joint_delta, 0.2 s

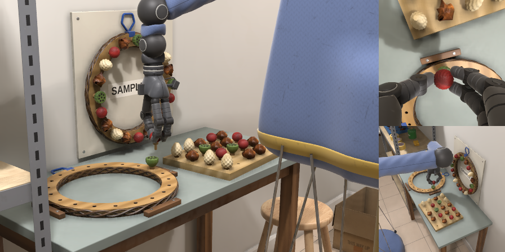R joints 100 26 -113 110 -69 4 9, 682 -65 125, -3 1 -100, -95 30 4, 24, tips 0 -23 176, 15 23 178, -15 23 178. Torso joints 738. Base. Camera -429 1027 546, 65 -72 -25, -74 -67 0

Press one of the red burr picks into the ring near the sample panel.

R492449509421500521453485t500515495i500488496m500488496 B500500500
